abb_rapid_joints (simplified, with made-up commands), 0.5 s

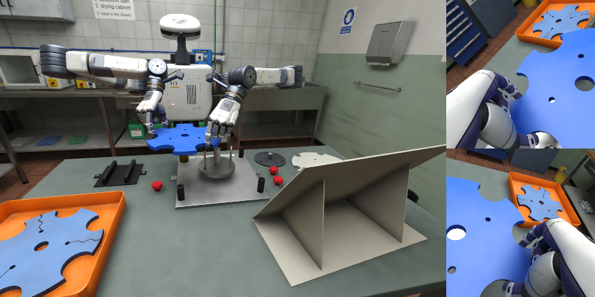R joints 112 36 -95 131 72 -97 127, 457 -89 162, 10 18 -98, 87 -50 0, 38, tips 15 11 124, 16 83 125, 6 45 63, -11 43 56, -22 42 51. L joints 105 46 -95 104 92 -55 35, 561 93 161, -11 -19 -98, -87 50 0, 38, tips 15 -10 125, 15 -82 126, 6 -45 62, -10 -42 56, -22 -41 51. Torso joints 620. Base. Camera 1155 18 420, -89 16 -44, 17 99 3
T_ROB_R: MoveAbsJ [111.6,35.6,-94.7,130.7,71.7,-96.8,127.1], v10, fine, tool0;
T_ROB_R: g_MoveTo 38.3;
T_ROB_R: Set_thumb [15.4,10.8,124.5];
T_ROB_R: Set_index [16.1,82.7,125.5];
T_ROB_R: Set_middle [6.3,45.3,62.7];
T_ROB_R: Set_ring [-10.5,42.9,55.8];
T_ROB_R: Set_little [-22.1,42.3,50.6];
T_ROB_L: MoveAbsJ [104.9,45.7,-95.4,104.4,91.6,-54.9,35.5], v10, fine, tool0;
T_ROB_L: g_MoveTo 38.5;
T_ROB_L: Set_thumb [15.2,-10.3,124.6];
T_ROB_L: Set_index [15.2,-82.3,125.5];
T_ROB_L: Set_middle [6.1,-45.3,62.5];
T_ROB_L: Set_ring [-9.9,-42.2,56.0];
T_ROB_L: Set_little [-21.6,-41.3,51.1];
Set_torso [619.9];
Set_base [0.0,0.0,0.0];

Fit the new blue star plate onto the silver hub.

T_ROB_R: MoveAbsJ [111.8,36.2,-94.6,131.2,71.9,-96.9,127.1], v300, fine, tool0;
T_ROB_R: g_MoveTo 23.0;
T_ROB_R: Set_thumb [16.1,29.4,122.4];
T_ROB_R: Set_index [17.1,64.7,123.4];
T_ROB_R: Set_middle [6.3,45.4,62.7];
T_ROB_R: Set_ring [-10.8,43.2,55.8];
T_ROB_R: Set_little [-21.6,41.9,51.1];
T_ROB_L: MoveAbsJ [105.1,45.4,-95.4,104.5,91.4,-55.2,36.0], v300, fine, tool0;
T_ROB_L: g_MoveTo 23.4;
T_ROB_L: Set_thumb [14.3,-28.3,122.6];
T_ROB_L: Set_index [16.2,-64.4,123.5];
T_ROB_L: Set_middle [6.1,-45.3,62.4];
T_ROB_L: Set_ring [-10.0,-42.9,55.2];
T_ROB_L: Set_little [-20.9,-40.4,51.8];
Set_base [-1.0,99.4,0.0];
